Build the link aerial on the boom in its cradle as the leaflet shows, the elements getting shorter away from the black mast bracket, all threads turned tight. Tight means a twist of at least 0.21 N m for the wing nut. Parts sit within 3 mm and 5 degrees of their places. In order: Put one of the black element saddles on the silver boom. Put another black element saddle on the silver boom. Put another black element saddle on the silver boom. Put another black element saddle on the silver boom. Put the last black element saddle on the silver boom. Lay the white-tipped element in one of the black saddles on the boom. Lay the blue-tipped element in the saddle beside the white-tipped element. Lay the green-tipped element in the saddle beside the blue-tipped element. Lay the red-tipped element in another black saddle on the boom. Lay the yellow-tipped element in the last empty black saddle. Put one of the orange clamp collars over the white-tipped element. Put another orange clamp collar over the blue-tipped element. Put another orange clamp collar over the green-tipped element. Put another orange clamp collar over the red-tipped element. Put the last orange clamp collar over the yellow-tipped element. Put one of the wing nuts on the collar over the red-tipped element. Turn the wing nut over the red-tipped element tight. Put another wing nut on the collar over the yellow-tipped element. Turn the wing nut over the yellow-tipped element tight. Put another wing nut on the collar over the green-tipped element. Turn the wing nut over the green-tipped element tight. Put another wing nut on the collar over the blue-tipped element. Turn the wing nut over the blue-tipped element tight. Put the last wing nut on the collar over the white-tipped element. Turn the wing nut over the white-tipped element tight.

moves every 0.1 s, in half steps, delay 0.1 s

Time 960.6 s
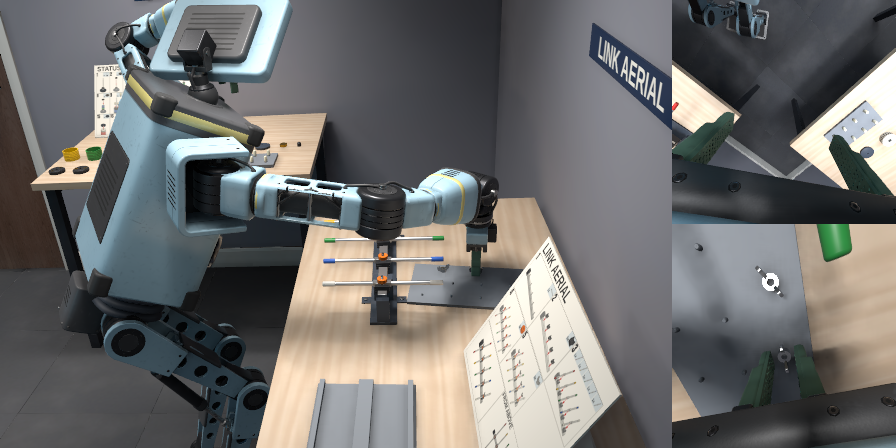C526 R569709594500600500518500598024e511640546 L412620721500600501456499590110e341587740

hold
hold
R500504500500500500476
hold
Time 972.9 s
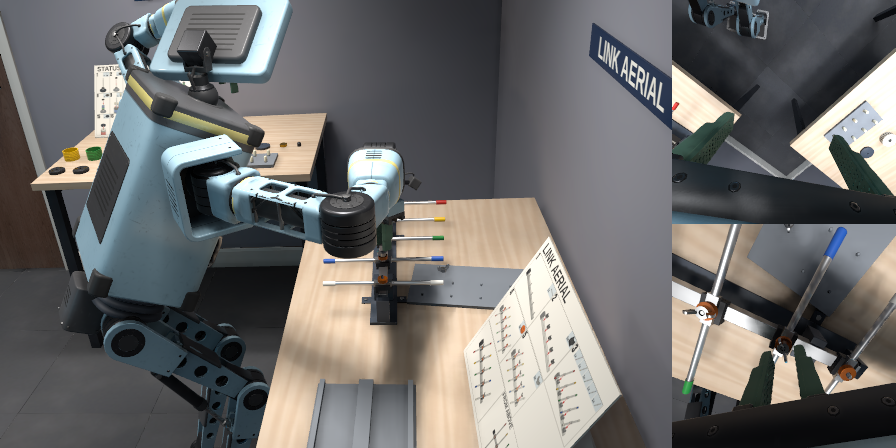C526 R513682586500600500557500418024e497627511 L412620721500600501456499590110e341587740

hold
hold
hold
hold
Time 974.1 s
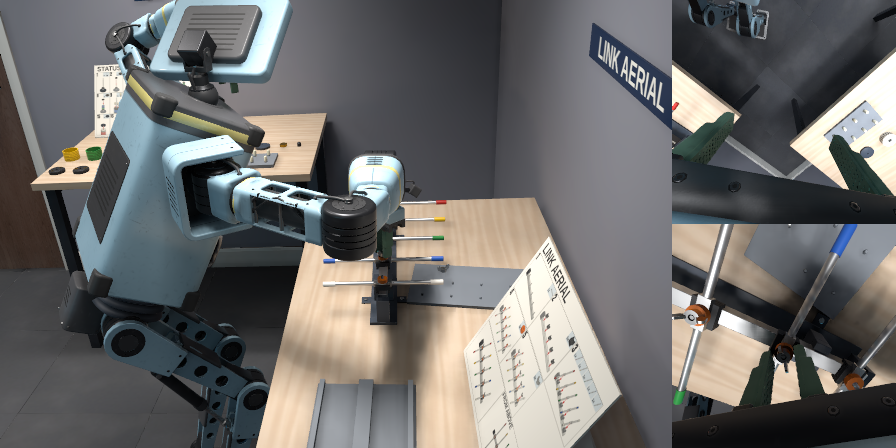C526 R513687586500600500557500418024e497629511 L412620721500600501456499590110e341587740

hold
R500500500500500500497
hold
R500500500500500500497
hold
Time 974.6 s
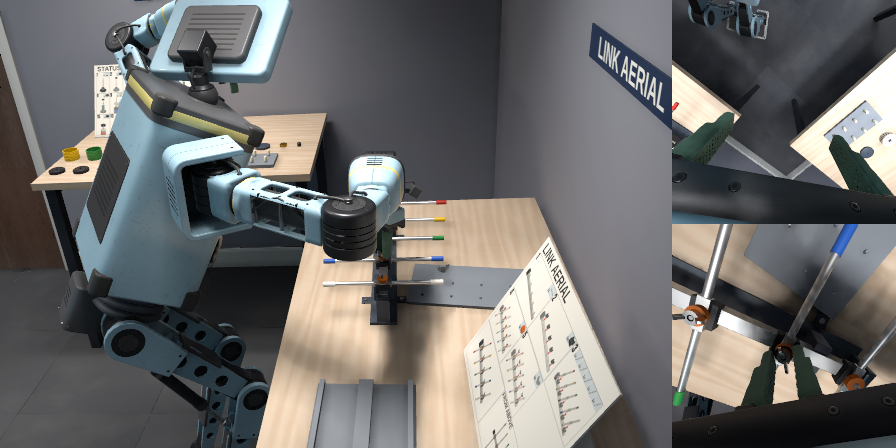C526 R513687586500600500557500418018e497629511 L412620721500600501456499590110e341587740

R500500500500500500497
hold
R500500500500500500497
hold
R500500500500506500497
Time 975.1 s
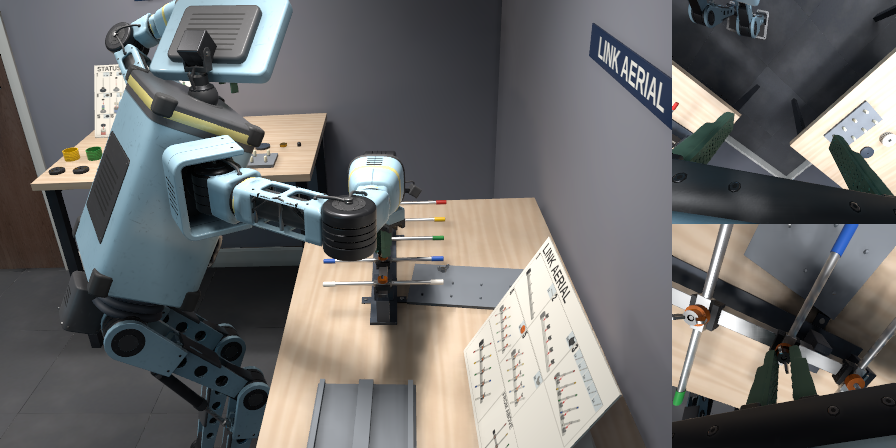C526 R513687586500600500557500418014e497629511 L412620721500600501456499590110e341587740

R500500500500540500500
R500500500500576500497e498498499
R500500500498594499500
R500500500498596499497
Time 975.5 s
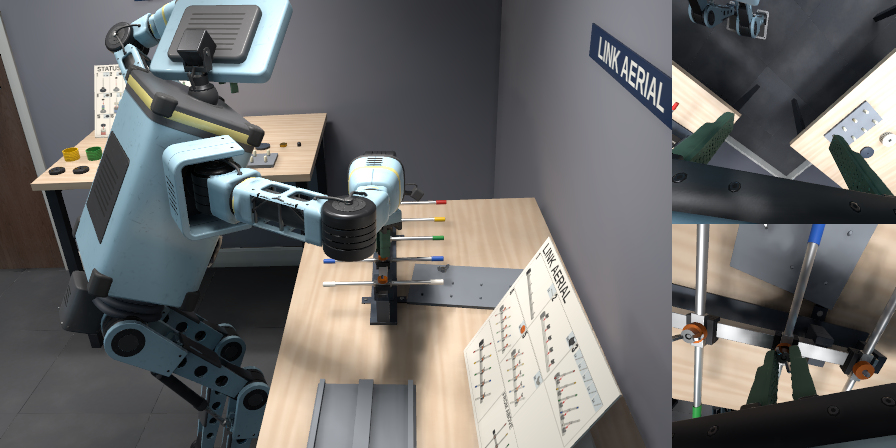C526 R513687586500600500522500402014e497629511 L412620721500600501456499590110e341587740

R500500500500596500497e500500500
R500500500500598500500
R501500498500598500500
R501500498500596500500e500494500
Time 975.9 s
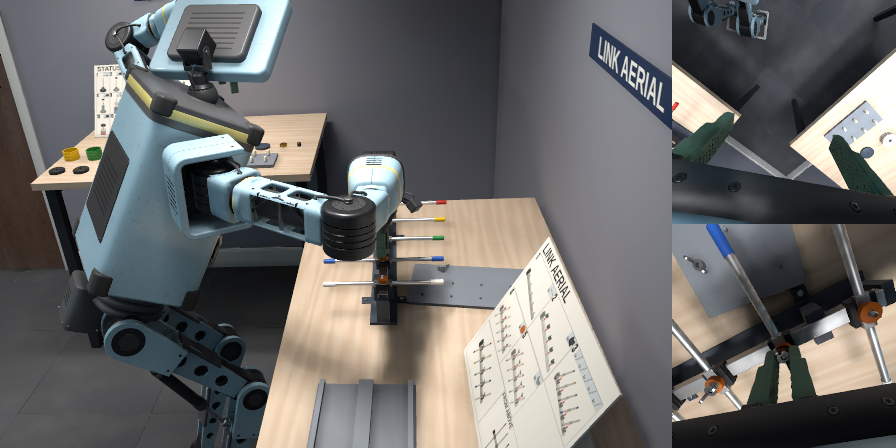C526 R513687586500600500451500413014e497630511 L412620721500600501456499590110e341587740

R501500498499598502500
R498500499497598501500
R500500500498598499500
R500500500500592500500
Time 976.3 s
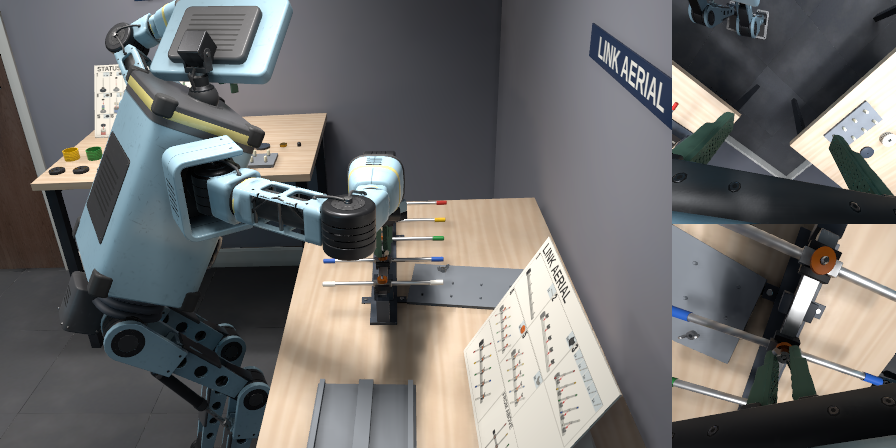C526 R513687586500600500406500466014e497629511 L412620721500600501456499590110e341588740

R500500500500560500500
R500500500499524502500
R500500500499508502506
hold
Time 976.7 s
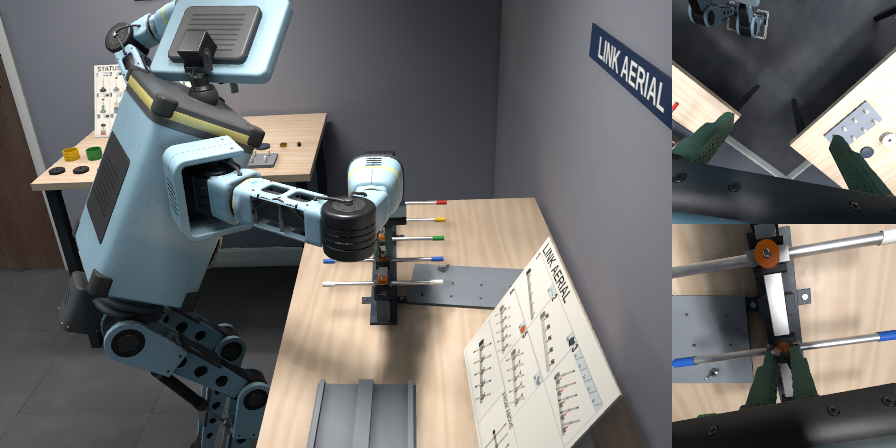C526 R513687586500600500400500499015e497630511 L412620721500600501456499590110e341588740

hold
hold
hold
R500500500500504500510
R500500500500504500509
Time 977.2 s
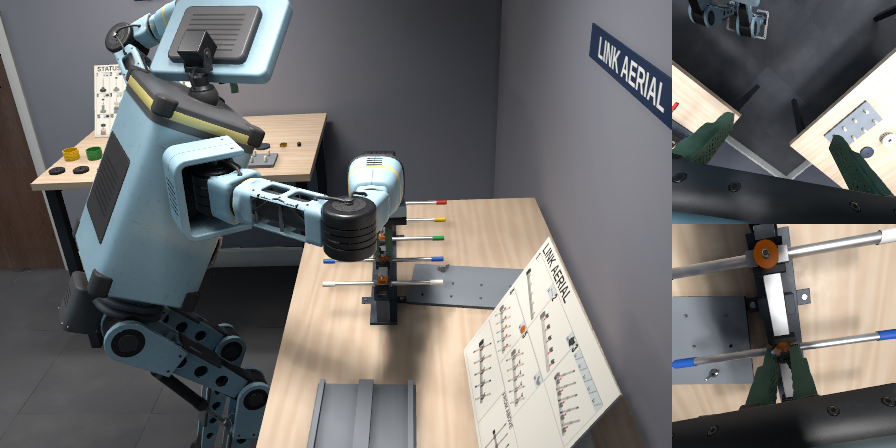C526 R513687586500600500400500501025e497630511 L412620721500600501456499590110e341588740

hold
hold
R502480501500504500500
R506446501500508500500
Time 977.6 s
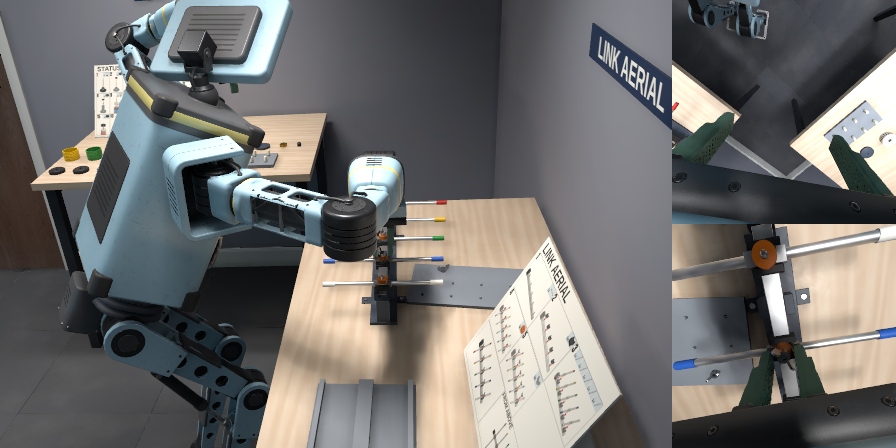C526 R513685586500600500400500503024e497629511 L412620721500600501456499590110e341588740

R528454511500516500505e509480512
R560506523500526500500e523494533
R584552530500532500500
R590568531500534500500
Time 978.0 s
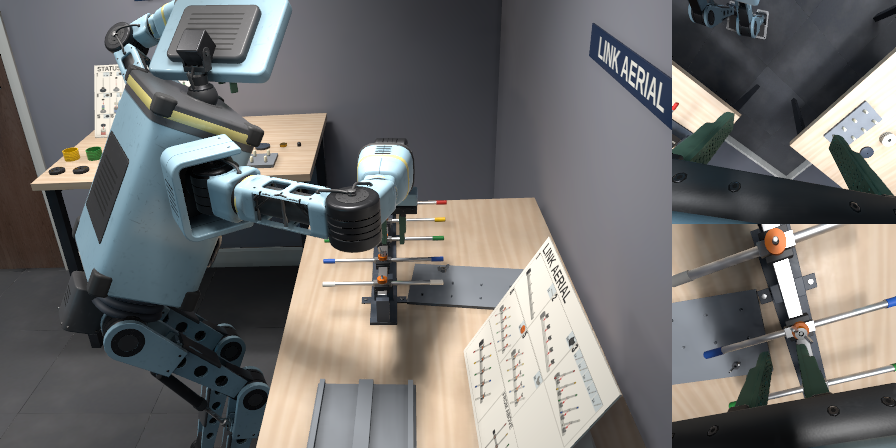C526 R525685590500600500402500520029e501628518 L412620721500600501456499590110e341587740

R589568532501534498500
R588566532499534497500
R581562528499532497500
R571556525499528497500e519520553
